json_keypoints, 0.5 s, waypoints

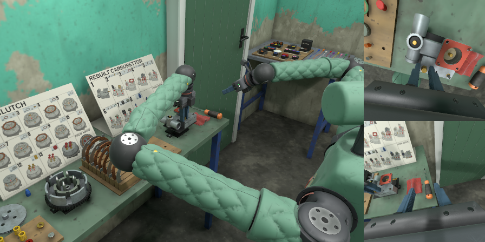R 666 -342 1016, 79 -1 -62, -1 -100 0, 48. L 752 -109 934, 0 0 -100, 7 -100 0, 22. Base. Camera 49 835 1626, 52 -68 -52, -79 -61 2
{"right": {"points": [571.2, -341.3, 1090.3, 666.1, -308.1, 1016.6, 665.4, -376.0, 1016.4]}, "left": {"points": [751.9, -109.2, 1054.4, 753.3, -129.8, 934.4, 750.4, -88.1, 934.4]}, "base": [0.0, 0.0, 0.000]}

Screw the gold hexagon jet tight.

{"right": {"points": [571.1, -341.4, 1090.2, 666.0, -308.1, 1016.5, 665.3, -376.0, 1016.2]}, "left": {"points": [751.1, -108.5, 1054.6, 770.4, -116.7, 934.6, 731.9, -100.6, 934.5]}}
